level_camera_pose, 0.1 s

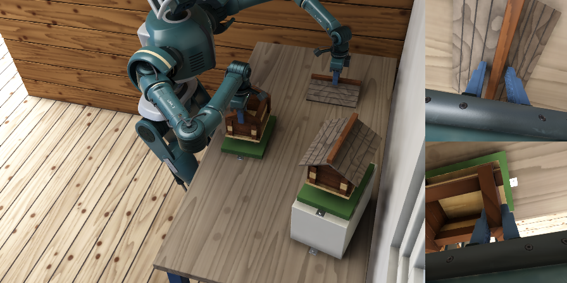R 4 1200 1292, 0 100 0, -32 0 -95, 17. L 395 1293 1589, 0 100 0, 34 0 94, 31. Base. Camera 1359, -6 71 70, 100 8 0
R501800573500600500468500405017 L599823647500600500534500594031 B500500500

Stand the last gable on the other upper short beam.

R501800573500600500468500405031 L599823647500600500534500594000
